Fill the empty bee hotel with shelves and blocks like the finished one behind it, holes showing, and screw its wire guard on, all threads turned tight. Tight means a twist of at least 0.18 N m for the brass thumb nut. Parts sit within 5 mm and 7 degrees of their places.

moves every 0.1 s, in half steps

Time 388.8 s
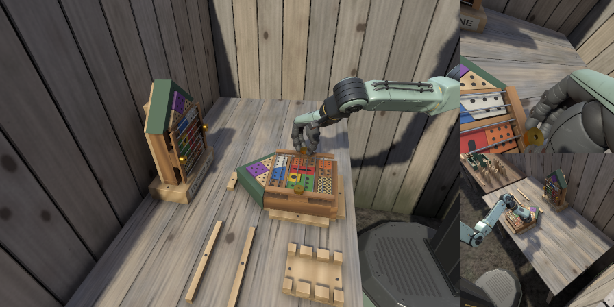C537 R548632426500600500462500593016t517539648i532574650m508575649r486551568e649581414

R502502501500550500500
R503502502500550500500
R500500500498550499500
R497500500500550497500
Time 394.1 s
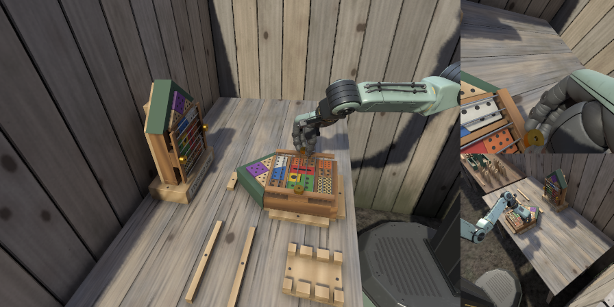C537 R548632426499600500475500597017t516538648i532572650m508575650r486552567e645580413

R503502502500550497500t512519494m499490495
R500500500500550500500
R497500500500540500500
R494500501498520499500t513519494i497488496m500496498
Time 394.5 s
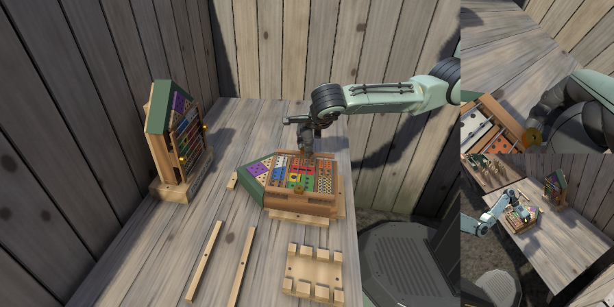C537 R548632426500600500511500599015t515538648i532574650m507571648r486552567e635577411

R496500502498506499500
R496500502500502500500
hold
hold
Rt508511497i498493498m500497499
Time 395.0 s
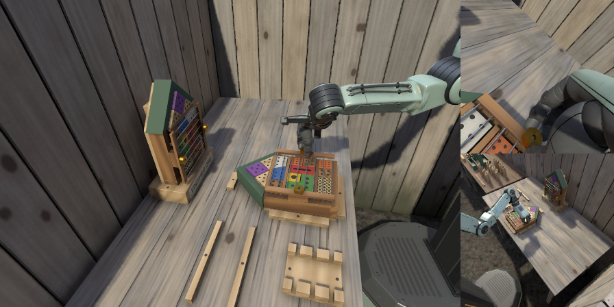C537 R548632426500600500512500599016t515538648i532574650m507572648r486552567e634576411

Rt501501500i500499500m500499500
Rt500499500i500501500m500501500
hold
R497500500t501500500i500501500m500501500
Rt501500500i500501500m500502500
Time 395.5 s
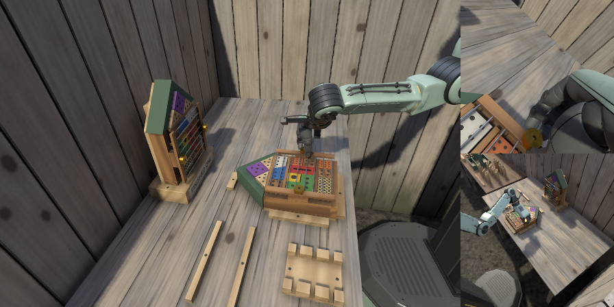C537 R548632427500600500512500599020t514535648i532576650m507573648r486552567e633576411

Rt502496500i500505500m500505500
Rt504492500i499509500m500511501r500498505
Rt505492500i499507500m501512501r500496508
Rt503496500m501506501r500497509
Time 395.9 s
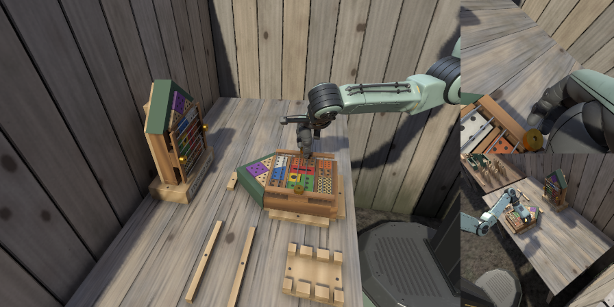C537 R548632427500600500512500599037t518528648i531584650m508584649r486549573e633576411

Rt502500500m501501500r500499507
Ri499499499m500498500r500500505
hold
hold
hold
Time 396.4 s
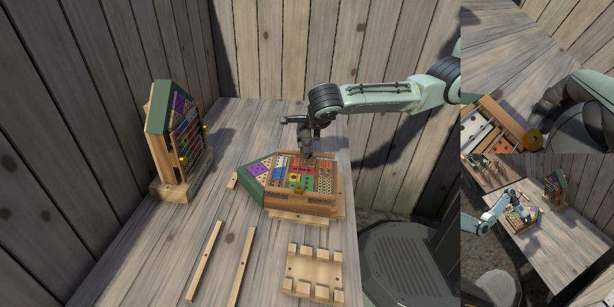C537 R548632427500600500512500599035t519529648i530583649m508583649r486548579e633576411

R500486500
R503468502500498500500t500497500i500503500m500503500
R509454514500490500500t500494500i500507500m500507500
R517448528500480500500t500491500i500510500m500510500
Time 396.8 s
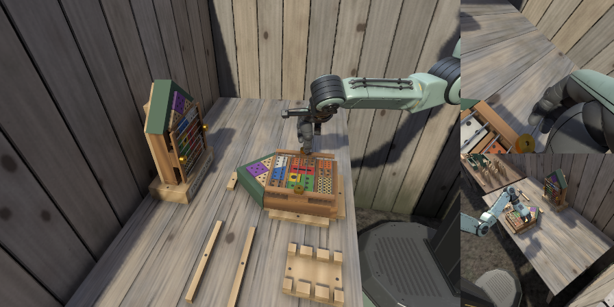C537 R549626428500600500509500600040t519526648i530586649m508586649r486548579e635577411

R527446538500466500500t500490500i500510500m500510500
R536444539500454500500
R540444527500450500500
R539444511500448500500
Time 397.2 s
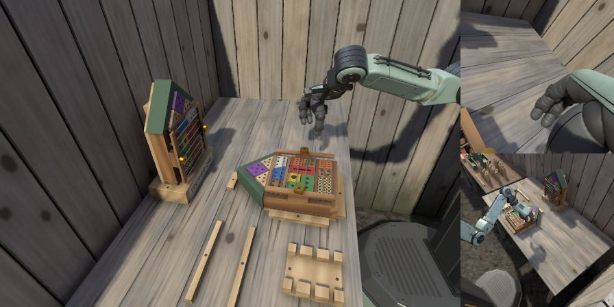C537 R555615435500600499482501598059t519517648i530595649m508596649r486548579e649581415

R536448492500448500500
R534450475500450500500
R527456463500454500500
R521464461500462500500
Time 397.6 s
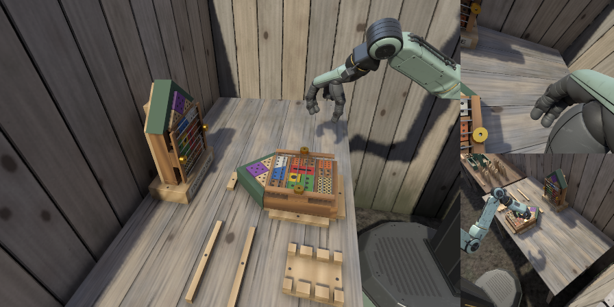C537 R563602431500600499443500582060t519517648i530595649m508596649r486548579e660584417

R515476466500474500500
R509484474500484500500
R502492487498492499500
hold
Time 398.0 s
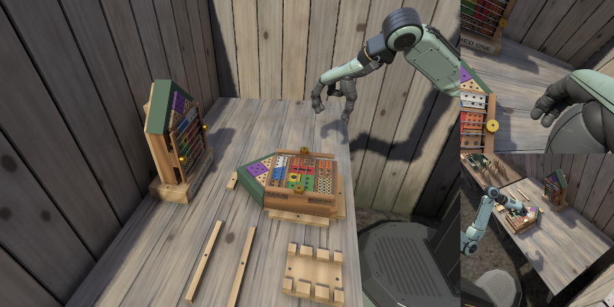C537 R565598426500600500432500573060t519517648i530595649m508596649r486548579e663584417

R500500500500500500500
hold
R498500499t500503500i500498500m500499500
R493506490500496500500t500506500i500495500m500495500
